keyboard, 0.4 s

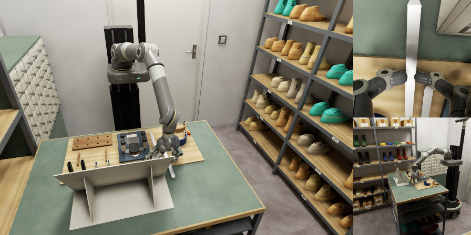R -14 842 863, -1 100 0, -96 -1 -28, 11, tips 0 -20 158, 30 112 167, 0 14 160, -30 114 166. Base. Camera 858, 2 55 84, 100 -4 0

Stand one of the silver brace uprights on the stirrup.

> r47 k1 q3 l1 x11 thumb 0 3 -1 index 0 -3 1 middle 0 -5 -3 ring 0 -1 1
